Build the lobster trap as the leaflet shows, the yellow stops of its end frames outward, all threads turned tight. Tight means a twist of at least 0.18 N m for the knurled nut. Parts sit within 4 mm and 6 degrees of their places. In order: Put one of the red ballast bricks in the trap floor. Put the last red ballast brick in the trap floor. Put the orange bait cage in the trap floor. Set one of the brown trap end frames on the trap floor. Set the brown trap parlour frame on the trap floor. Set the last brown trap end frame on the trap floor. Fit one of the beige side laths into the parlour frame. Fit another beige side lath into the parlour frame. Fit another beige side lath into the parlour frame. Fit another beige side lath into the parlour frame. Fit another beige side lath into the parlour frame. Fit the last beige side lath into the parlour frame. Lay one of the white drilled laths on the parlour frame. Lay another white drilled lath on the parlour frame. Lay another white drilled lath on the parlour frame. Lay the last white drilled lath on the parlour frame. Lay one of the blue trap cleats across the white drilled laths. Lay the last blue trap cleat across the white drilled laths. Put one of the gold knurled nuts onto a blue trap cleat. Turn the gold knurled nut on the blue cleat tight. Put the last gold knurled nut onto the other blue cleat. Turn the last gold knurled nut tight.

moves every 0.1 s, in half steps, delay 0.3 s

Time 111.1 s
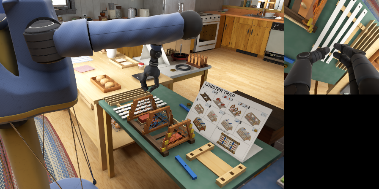C527 R513663589485599508414483548009t500483676i515515678m485515678e544537484

R442562585504536501500e478574557
R452550572504520499500
R464538551
R482518526
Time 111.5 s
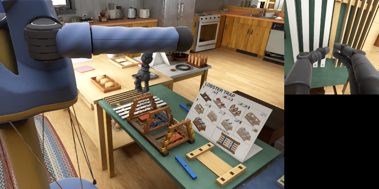C527 R500677608486598515441480578009t500483676i515515678m485515678e541555497

R491508508502500500500
hold
hold
hold
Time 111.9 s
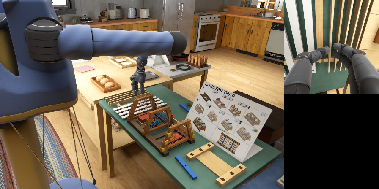C527 R494683617488598517445479581009t500483676i515515678m485515678e536562508

R498518500
R498534500
R500536500
R500524498
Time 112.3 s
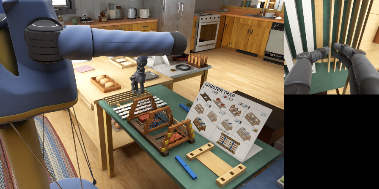C527 R494684618488598517445479581009t500483676i515515678m485515678e536563508

R498512498
R496504499
hold
Rt500504500i500495500m500495500
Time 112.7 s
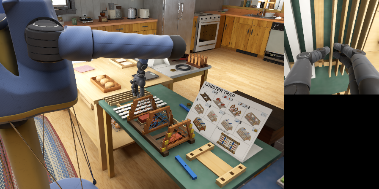C527 R495690617487598517445479581009t500483676i515515678m485515678e536567508

hold
Rt500504500i500495500m500494500
Rt500503499i500497499m500497499
Rt500512494i500490495m500490495
